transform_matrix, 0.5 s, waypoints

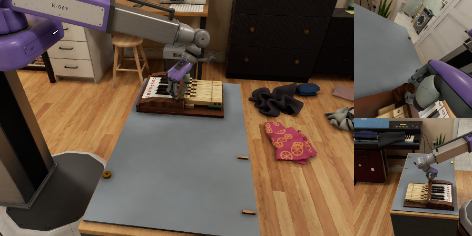R 601 121 102, 0 0 -100, -70 -71 0, 21, tips 15 29 122, 24 66 123, 6 66 123, -8 29 65, -17 31 57. Base. Camera 699 -758 663, -9 79 -61, 99 12 0
matrix: 0.711 -0.704 0.004 0.601 -0.704 -0.711 -0.001 0.121 0.003 -0.002 -1.000 0.102; gripper: 0.021; thumb: 0.015 0.029 0.122; index: 0.024 0.066 0.123; middle: 0.006 0.066 0.123; ring: -0.008 0.029 0.065; little: -0.017 0.031 0.057
base: 0.000 0.000 0.000

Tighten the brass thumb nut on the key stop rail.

matrix: 0.968 0.252 0.002 0.601 0.252 -0.968 0.003 0.122 0.003 -0.003 -1.000 0.101; gripper: 0.036; thumb: 0.015 0.022 0.122; index: 0.024 0.073 0.123; middle: 0.006 0.073 0.123; ring: -0.009 0.031 0.077; little: -0.018 0.032 0.067
